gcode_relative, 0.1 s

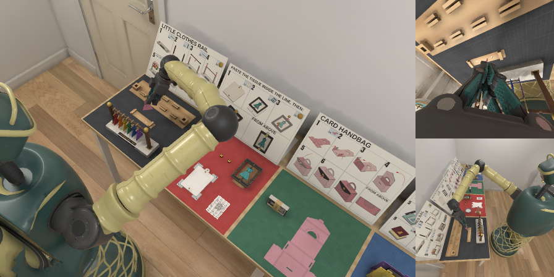R 696 5 129, -27 32 -91, -76 -64 0, 2. Base. Camera -83 -691 1310, 51 26 -82, 50 -86 4

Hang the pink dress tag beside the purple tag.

G91 G1 X-12.8 Y-10.6 Z-1.3 A-0.1 B0.1 C6.1 S0.0
